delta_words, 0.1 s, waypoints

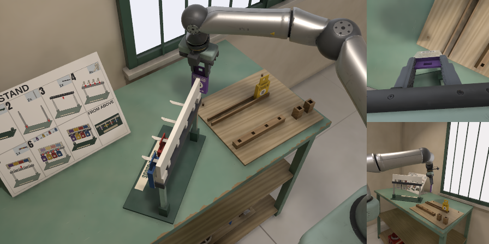R 55 767 870, 10 97 20, 89 0 -45, 39. Camera 980, 0 76 65, 100 0 0

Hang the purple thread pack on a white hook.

R left 50 up 3 near 23 cw 19 close 2
